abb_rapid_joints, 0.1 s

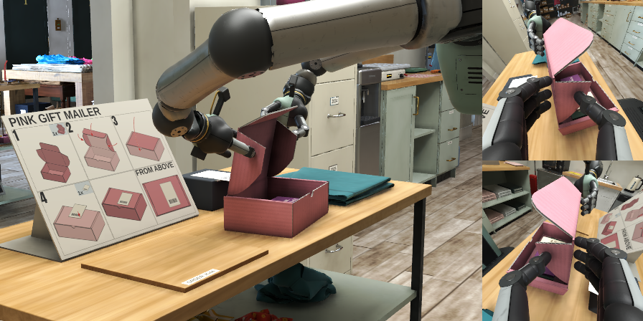R joints 85 37 -105 66 -41 67 108, 591 -102 181, -27 88 -39, 89 38 24, 35, tips 0 -27 145, 23 27 147, 0 26 147, -23 26 147. L joints 76 56 -95 92 -26 44 126, 559 115 181, 0 -93 -38, -96 10 -24, 35, tips 0 28 145, 23 -25 147, 0 -25 147, -23 -26 147. Torso joints 750. Camera -315 1409 433, 55 -82 -18, -83 -56 0
T_ROB_R: MoveAbsJ [84.7,37.4,-105.2,65.7,-40.6,66.9,108.5], vmax, fine, tool0;
T_ROB_R: g_MoveTo 35.4;
T_ROB_R: Set_thumb [0.0,-27.4,144.9];
T_ROB_R: Set_index [23.0,26.8,147.0];
T_ROB_R: Set_middle [0.0,25.7,146.8];
T_ROB_R: Set_ring [-23.0,25.7,146.5];
T_ROB_L: MoveAbsJ [75.8,56.5,-95.2,92.1,-25.7,44.2,126.3], vmax, fine, tool0;
T_ROB_L: g_MoveTo 35.3;
T_ROB_L: Set_thumb [0.0,27.6,145.2];
T_ROB_L: Set_index [23.0,-25.5,146.9];
T_ROB_L: Set_middle [0.0,-25.4,146.7];
T_ROB_L: Set_ring [-23.0,-25.8,146.8];
Set_torso [749.8];

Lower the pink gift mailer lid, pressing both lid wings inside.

T_ROB_R: MoveAbsJ [80.5,43.7,-97.4,74.6,-42.2,58.4,107.9], vmax, fine, tool0;
T_ROB_R: g_MoveTo 34.3;
T_ROB_R: Set_thumb [0.0,-26.4,144.8];
T_ROB_R: Set_index [23.0,26.0,146.9];
T_ROB_R: Set_middle [0.0,26.4,146.9];
T_ROB_R: Set_ring [-23.0,26.0,146.6];
T_ROB_L: MoveAbsJ [77.0,56.1,-96.6,91.9,-26.7,45.4,122.6], vmax, fine, tool0;
T_ROB_L: g_MoveTo 35.0;
T_ROB_L: Set_thumb [0.0,27.6,145.3];
T_ROB_L: Set_index [23.0,-25.1,146.8];
T_ROB_L: Set_middle [0.0,-25.2,146.6];
T_ROB_L: Set_ring [-23.0,-25.9,147.0];
Set_torso [748.3];
